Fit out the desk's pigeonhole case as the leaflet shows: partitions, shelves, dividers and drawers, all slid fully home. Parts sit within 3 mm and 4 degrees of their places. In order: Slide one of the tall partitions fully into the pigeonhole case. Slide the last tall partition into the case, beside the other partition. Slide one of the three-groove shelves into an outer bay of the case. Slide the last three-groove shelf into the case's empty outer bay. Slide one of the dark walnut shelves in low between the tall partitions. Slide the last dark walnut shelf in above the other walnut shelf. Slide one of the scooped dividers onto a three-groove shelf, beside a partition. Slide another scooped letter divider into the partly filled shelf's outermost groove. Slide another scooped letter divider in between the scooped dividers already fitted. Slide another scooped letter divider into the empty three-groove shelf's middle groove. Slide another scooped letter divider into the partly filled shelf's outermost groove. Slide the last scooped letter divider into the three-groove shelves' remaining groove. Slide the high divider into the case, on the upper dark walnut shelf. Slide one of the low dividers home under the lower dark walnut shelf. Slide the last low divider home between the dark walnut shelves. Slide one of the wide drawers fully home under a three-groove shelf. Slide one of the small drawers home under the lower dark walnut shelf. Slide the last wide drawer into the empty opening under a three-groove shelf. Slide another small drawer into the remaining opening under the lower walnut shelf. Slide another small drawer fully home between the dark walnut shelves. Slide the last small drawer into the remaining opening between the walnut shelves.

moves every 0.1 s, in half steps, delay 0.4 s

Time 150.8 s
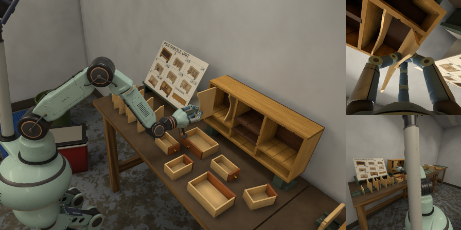C534 R544682530583494555444501583001t500487646i506504645m495504645e435619501

hold
hold
R500498500
R504498501
R517500513
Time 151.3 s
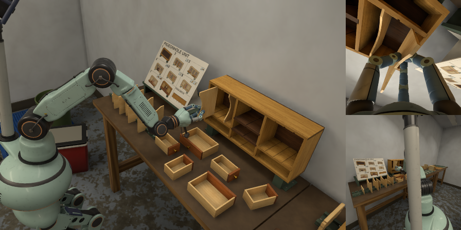C534 R546682532583494555444500583001t500487646i506504645m495504645e436621502

R531500525
R542500531
R547500535
R547500535
R545500532
R544500532
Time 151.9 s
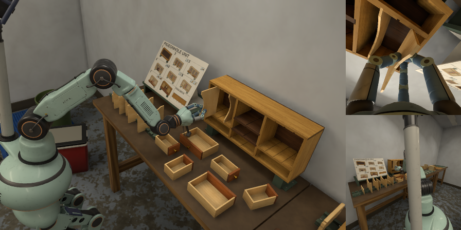C534 R550682535583494555444501583001t500487646i506504645m495504645e438623503

R540500530
R530500522
R520500516
R515500512
R514500509
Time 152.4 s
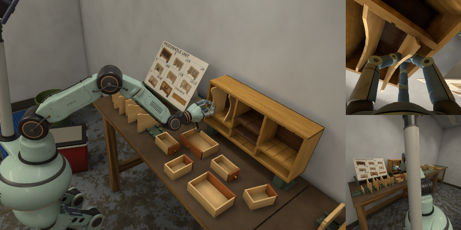C534 R563682544583493556444501583001t500487646i506504645m495504645e443631506

hold
R503500503
hold
hold
hold
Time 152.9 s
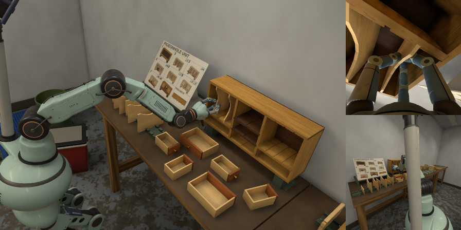C534 R569682548583494555444501583001t500488646i506504645m495504645e445636508

R502500501m519488485
Rt500512494i488492491m513492490
Rt500502498i500499498m500499497
Rt500495501i509504502m491504501
Rt500495501i509505502m490505502
Rt500495501i509504502m491504502
Rt500498500i504502501
hold
R496500499
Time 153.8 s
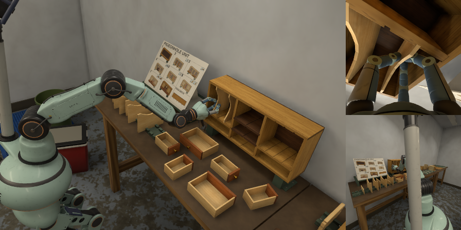C534 R569682548583494555445501583006t500486646i508505644m493505644e445636508

R485498490504500501500
R468498477506500502500t500499500i501501500m499500500
R443498459502498501500
R420498450496494499500
R421500476484482492500i501500500
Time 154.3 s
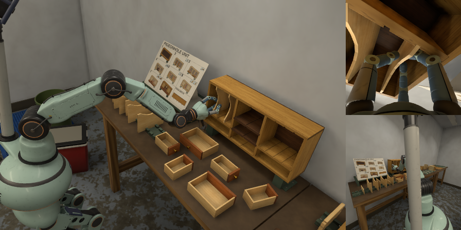C534 R569682548583494555445501583020t500482646i515509647m484509647e445636508

R437500513473470487500
R446502531467466485500
R444504534466464483500
R442502534468462483500
R443502532468462483500
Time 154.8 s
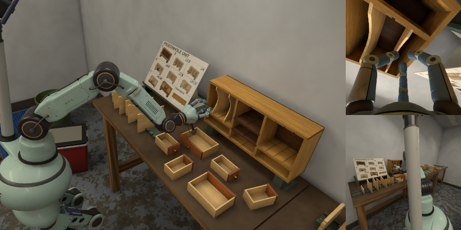C534 R552681540579494560440504580022t500481646i516510647m483509647e439625503

R443502532468462482500
R443502532468462483500
R440502533468462483500
R440500533468462482500
R441500531468464482500
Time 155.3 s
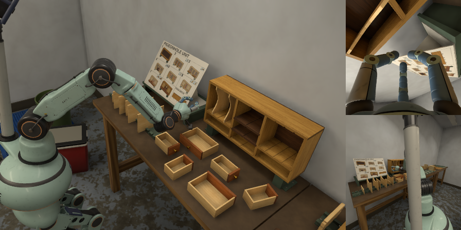C534 R536682550556506583421535551022t500481646i517510647m483509647e436620501

R442500529468464482500
R441502531468464482500
R443500532468464482500
R441500531470464482500
R439502530470462484500
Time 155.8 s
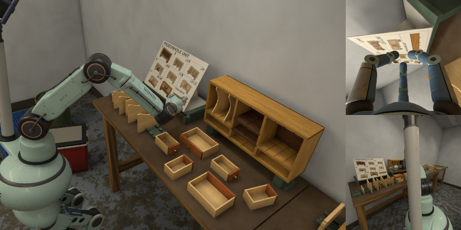C534 R519683559528525592419558509022t500481646i517510647m483509647e432615502

R439504530470462482500
R441504531470462482500
R441502531470464482500
R442502529470464482500
R442502529472462483500
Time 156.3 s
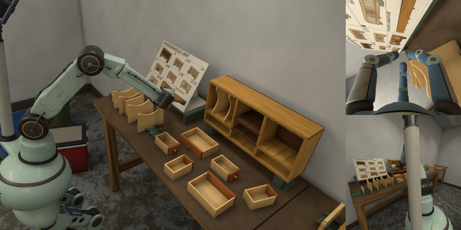C534 R502684567504550587435567464022t500481646i517510647m483509647e425609506

R444502530473462481500
R444504528473464481500
R444504528471464480500
R443504527471462480500
R442504529473462481500
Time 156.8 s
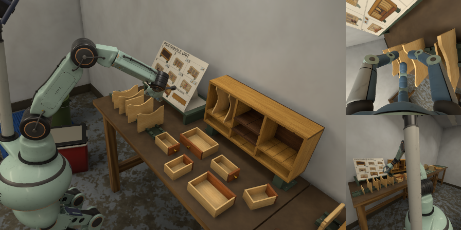C534 R485686575487572568466561428022t500481646i517510647m483509647e417605513

R442506529473462481500
R443508527473462481500
R443508527475462482500
R441510527475462482500
R441510525475462482500
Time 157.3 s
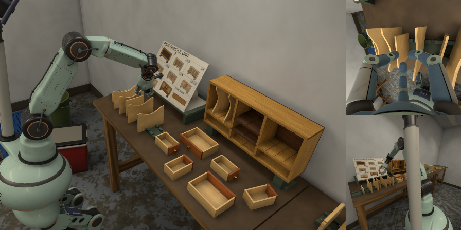C534 R470688582483590540505542409022t500481646i517510647m483509647e408601519

R444508524476464480500
R454504521480470484500
R469502514487478489500
R485502507494488493500
hold
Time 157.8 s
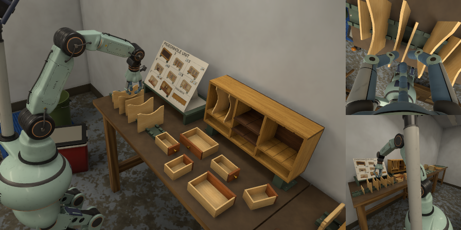C534 R454691588491599512543514411022t500481646i517510647m483509647e399599525

hold
hold
hold
R504524501
R507546503
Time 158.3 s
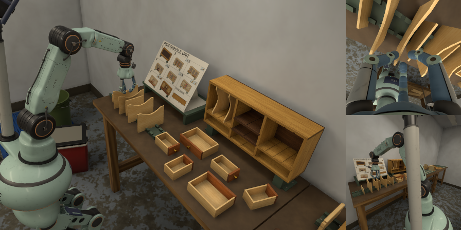C534 R447691592500600500559500419022t500481646i517510647m483509647e395599528

R506550502498498499500
R504542501
R502536501
R501532498
R501518498
R500506500
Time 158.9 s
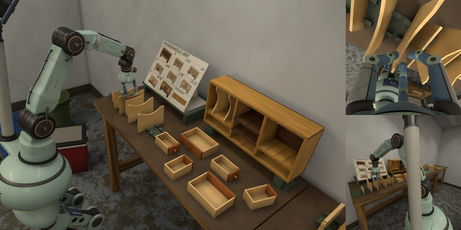C534 R448699592500600499559499419022t500481646i517510647m483509647e397601531

hold
hold
Rt500505500i496498500m504498500
hold
Rt500505500i496498500m504498500
Rt500505500i495497500m505498500
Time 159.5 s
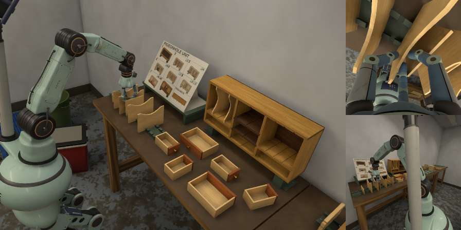C534 R448705592501600499559499420022t500481646i517510647m483509647e399603532

Rt500505500m504498500
Rt500499500i495497500m505497500
Rt500499500i495497500m500499500
Ri494496499
Ri494496499
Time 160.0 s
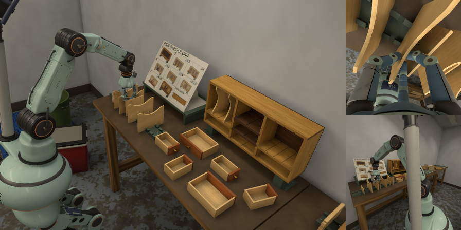C534 R448705592501600499559499420011t500487647i512507647m488507647e399603532

Rt500508496i492494494m510494495
Rt500515492i485490488m518489489
Rt500520489i480487483m523487484
R500498500i481487485
R500488500
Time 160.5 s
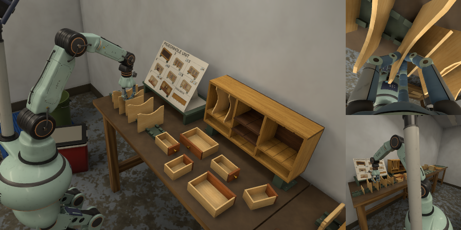C534 R448705592501600499559499420007t500485647i506505648m489506647e399603532

R500476500
R498460499i480487484
R497442497
R492416493
R489398489
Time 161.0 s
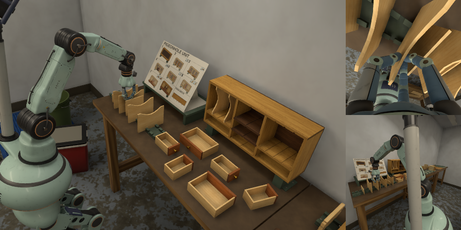C534 R448704592501600499559499420001t500488646i505504646m494504645e399602532

R493388485502500501500
R507394477507498498500
R544426457519494494500
R580462436531492492500
R597484426535492488500
